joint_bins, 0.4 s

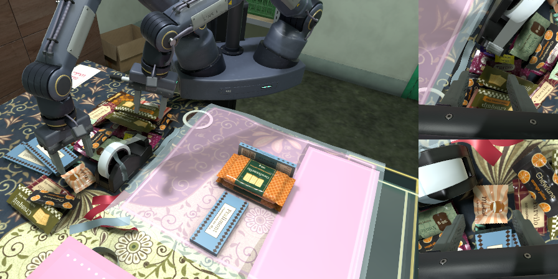R joints 39 34 -6 81 -14 52 -71, 406 -555 796, 0 1 -100, 57 -82 -1, 68. L joints -59 77 6 48 -7 66 46, 322 -358 856, -8 -18 -98, -33 -92 19, 54. Torso joints 443. Camera 1010 -412 1360, -71 23 -66, 27 96 5

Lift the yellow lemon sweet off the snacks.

128 128 128 128 128 128 128 157 120 162 130 93 129 127 126 124 128
